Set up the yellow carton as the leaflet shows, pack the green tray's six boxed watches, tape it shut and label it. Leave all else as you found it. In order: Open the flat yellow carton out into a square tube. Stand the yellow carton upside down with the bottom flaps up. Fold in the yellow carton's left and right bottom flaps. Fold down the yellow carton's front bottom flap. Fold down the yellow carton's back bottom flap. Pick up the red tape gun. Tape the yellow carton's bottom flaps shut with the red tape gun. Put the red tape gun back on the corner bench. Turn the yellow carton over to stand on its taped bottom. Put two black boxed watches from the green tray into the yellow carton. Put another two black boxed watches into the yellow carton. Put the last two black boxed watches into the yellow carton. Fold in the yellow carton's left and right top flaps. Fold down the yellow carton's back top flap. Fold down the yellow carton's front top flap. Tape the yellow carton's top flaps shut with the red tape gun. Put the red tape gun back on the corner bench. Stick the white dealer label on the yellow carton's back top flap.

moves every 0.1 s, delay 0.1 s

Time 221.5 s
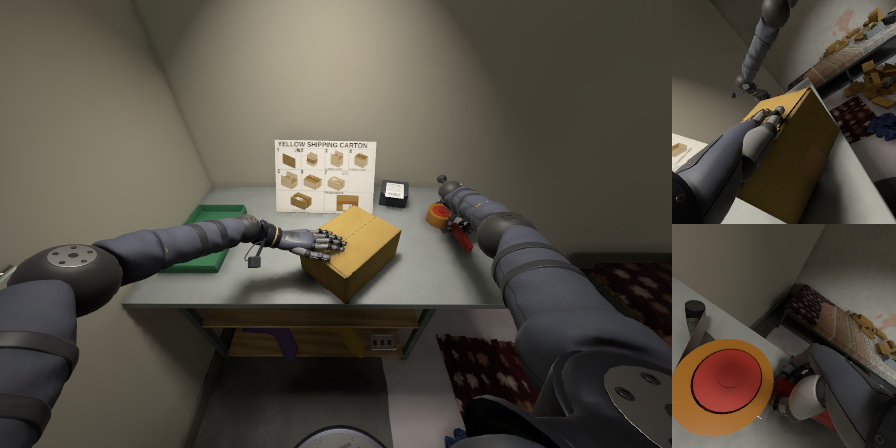C542 R619644412499599514600500506019t515528625i521563626m504562626r488562622l473564609e583574327 L486632360533594505407534485030t556396574i527357596m504346601r482355598l460377585e416560295 E481541

Rt503528489i499484494m500494496r500496499 Lm502508509
Rt504537483i499480492m500491496r501495498 Li500500501
Rr501494498
Rt504536484r501495498l500497499
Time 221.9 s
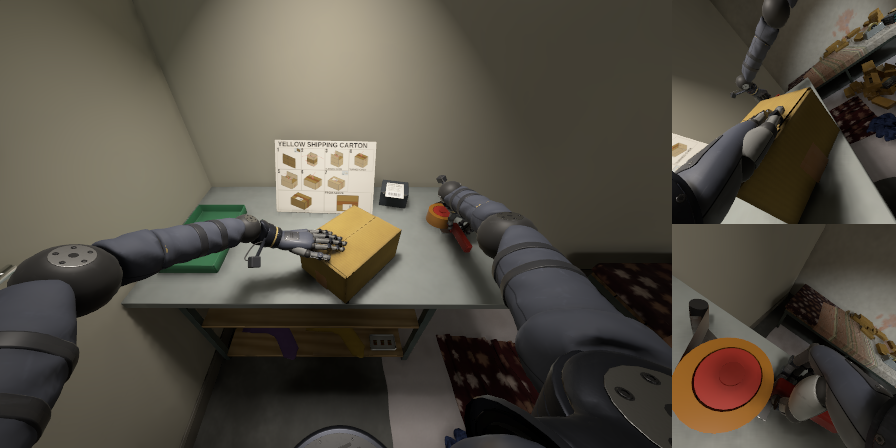C542 R619645412499599514600500506016t515530624i521561625m504561624r488560622l473559610e583574327 L486632360533594505407534485030t556396574i527356596m504346601r482355598l460377585e416560295 E481541

hold
Rt503535484
Rl501498500
Li499500500m502508508r501502503
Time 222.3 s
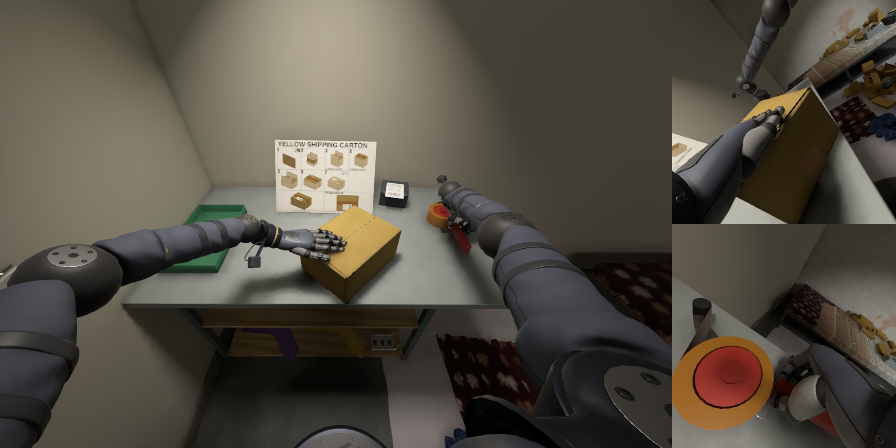C542 R619645412499599514600500506016t516530624i521561625m504561624r488559622l472558609e583574327 L486632360533594505407534485030t556396574i527356597m504346601r482355598l460377585e416560295 E481541

hold
hold
R497492498495500500500 Lm502509509r500503503
R495485496490500499500 Lr500504504
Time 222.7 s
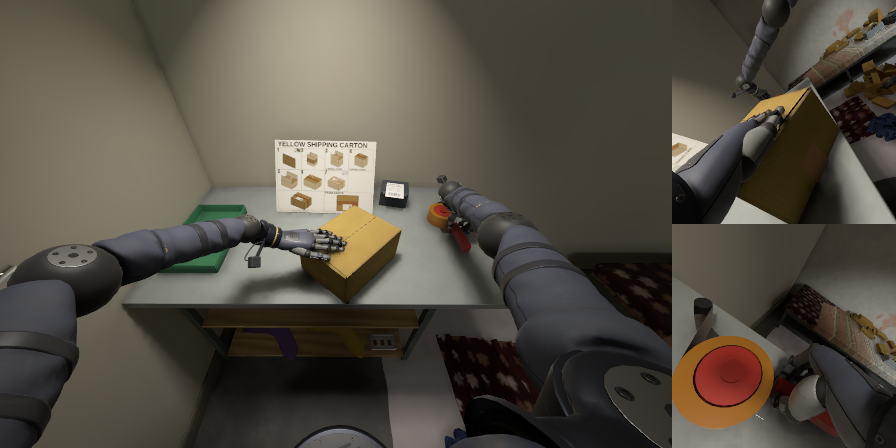C542 R619644412499599513600500506016t516530624i521561626m504561624r488559622l473558609e583574327 L486632360533594505407534485030t556396574i527356596m504346601r483355597l460377585e416560295 E481541

R492479494488500499500e466495514 Li500501500
R487476489486500499500e470492512 Li500501500m501509509r500502502
R485475485484500499500t501535484i499480492m500493498l500500499e482488507 Li500501500
R484474483483500499500e495487504 Li500500498
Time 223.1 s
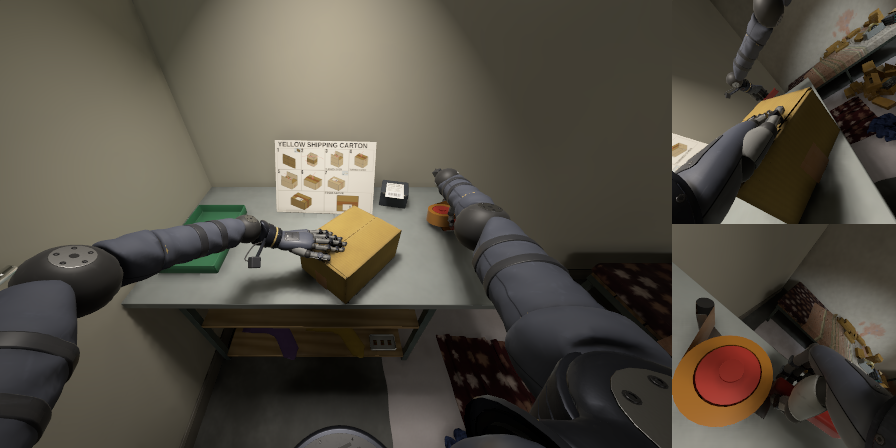C542 R615636408501600494600500506016t517530624i521561626m504560624r488559621l473557609e572571331 L486633360534594505407534485030t556396574i526357598m505347602r483355598l460377585e416560295 E481541

R482475483483500499500e490488505
R481476482483500499500e491489504 Li501500498
R481475484485500500500e493489503 Li501499497
R486469488488500500500e498486503 Li501498496
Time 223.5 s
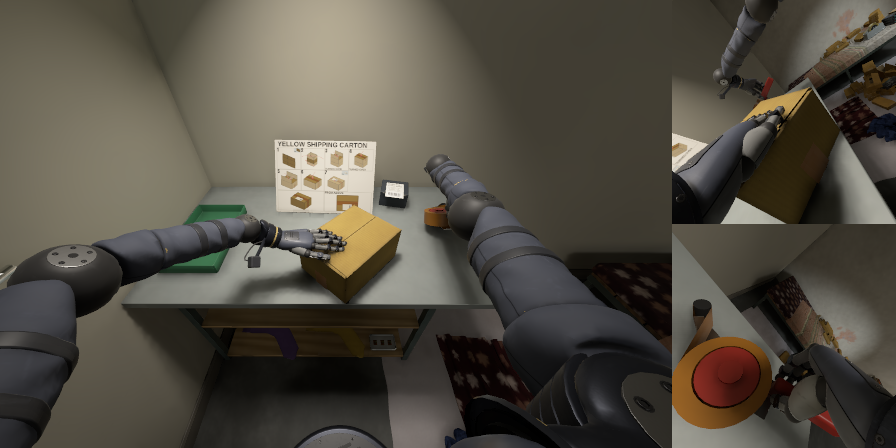C542 R607625399503595470600499506016t517530624i523561626m504560625r488559621l473557608e568566333 L486632360534594505407534485029t556396574i526357598m504347602r483355597l460377585e416560295 E481541

R490469492492501501500e502483502 Li501497495
R491481490497504502500e526484497 Li501497494
R491495487500508504500t499536484m501494498r500497499l501500500e539489490 Li501496493
R492502485502509505500l499500500e538494490 Li501496493
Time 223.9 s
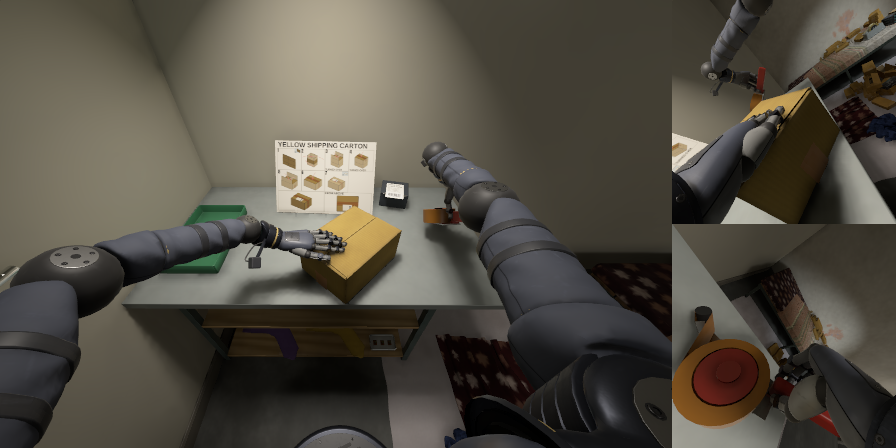C542 R602616394500592461600501502016t517530624i523561626m504560625r488559621l473557608e572561333 L486633360534594504407534485030t556396574i527356596m505347602r483355597l460377585e416561295 E481541

R491503484502509505500 Li500498497
R488501484502510505500 Li500500499r500503503
R483503478502515507500r500497499l501499500 Lm501509510
R479503473503521509500 Li500499499
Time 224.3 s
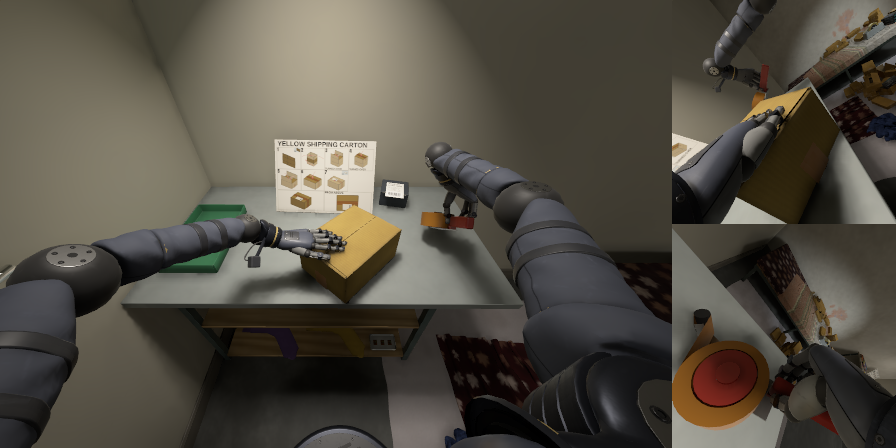C542 R597617387488593464599508487016t517530624i523561626m505560625r488559621l472558609e585558329 L486632360534594505407534485030t556396574i527356596m505346601r483355597l460377585e416560295 E481541

R477501474503524510500e527499487 Li500501500r499503503
R477500477502525510500e522495488 Li500500499
R477499482500525509500e515492491 Lm501509509r500503504
R478499485499525508500e512493492 Li500500501
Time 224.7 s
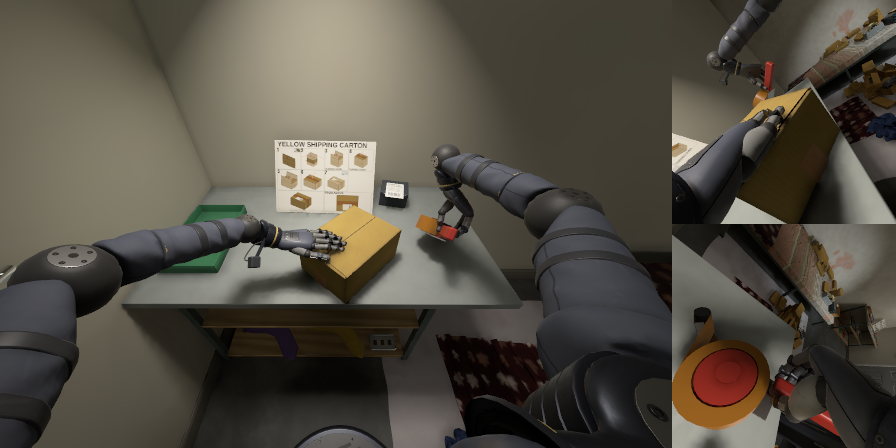C542 R586618377466591475587521455016t517530624i523561626m505560625r488559621l473558609e596558323 L485632360534594505407534485030t556396574i527356596m504346602r482355597l460377585e416560295 E481541

R479497490499525507500e509496494 Lr500503504
R480496494499525507500
R480495498499526507500t498535484i497479491m500494498l500499500 Li500500499m501509509
R481494502499526506500 Li500500499
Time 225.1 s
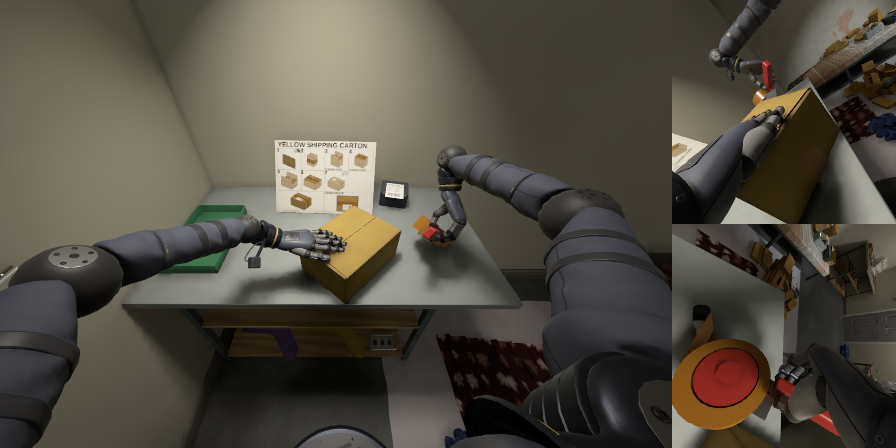C542 R577617374451586490563527427016t517530624i523561626m505560625r488559621l473558609e600557321 L486633360534594505407534485030t556396574i527356596m504346602r482355597l460377585e416560295 E481541

R482492505499525506500 Li500501500r500503503
R482491508499525506500 Li500500499
R482489511498525506500 Lm501509509
R483488514499525506500 Li500499498
